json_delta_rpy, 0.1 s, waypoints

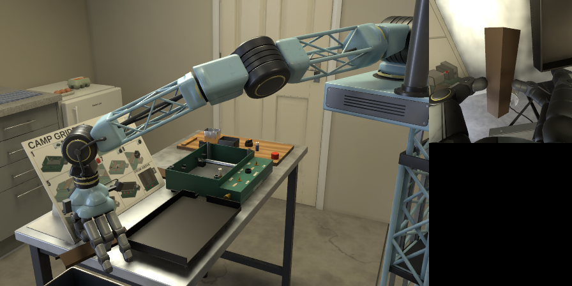R 433 842 14, 0 0 -100, -100 -6 0, 46, tips 0 -37 160, 30 108 169, 0 32 161, -30 114 166. Base. Camera -452 1228 611, 70 -64 -33, -68 -74 -1

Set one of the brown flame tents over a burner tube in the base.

{"arm": {"position": {"x": 0.1, "y": -0.5, "z": 11.7}, "rotation": {"roll": 0.1, "pitch": 0.0, "yaw": 0.0}, "grip": 0.20, "thumb": {"thumb_x": 0.0, "thumb_y": 8.5, "thumb_z": -3.6}, "index": {"index_x": 0.0, "index_y": -8.6, "index_z": 4.9}, "middle": {"middle_x": 0.0, "middle_y": -12.5, "middle_z": -4.5}, "ring": {"ring_x": 0.0, "ring_y": -8.1, "ring_z": 5.0}}, "base": {"forward": -0.1, "left": 0.0, "turn_left": 0.0}}
